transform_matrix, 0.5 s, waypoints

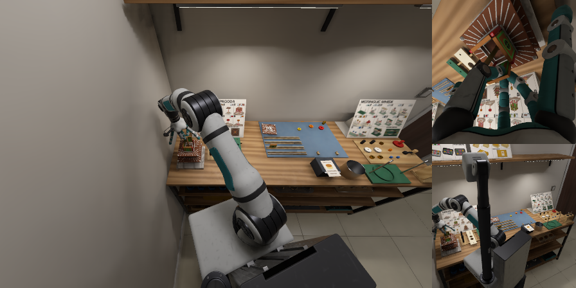R 655 131 1057, -13 -21 -97, 94 -34 -6, 4, tips 0 -9 146, 100 -32 140, 6 9 146, -5 8 146, -89 -29 145. Base. Camera 14 162 1761, 58 -22 -78, -35 -94 0
matrix: 0.317 0.939 -0.135 0.655 0.918 -0.339 -0.207 0.131 -0.240 -0.058 -0.969 1.057; gripper: 0.004; thumb: 0.000 -0.009 0.146; index: 0.100 -0.032 0.140; middle: 0.006 0.009 0.146; ring: -0.005 0.008 0.146; little: -0.089 -0.029 0.145
base: 0.000 0.000 0.000

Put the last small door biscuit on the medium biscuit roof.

matrix: 0.318 0.939 -0.130 0.654 0.921 -0.339 -0.191 0.130 -0.223 -0.059 -0.973 1.043; gripper: 0.000; thumb: 0.002 0.006 0.136; middle: -0.005 -0.004 0.135; ring: 0.008 -0.007 0.133
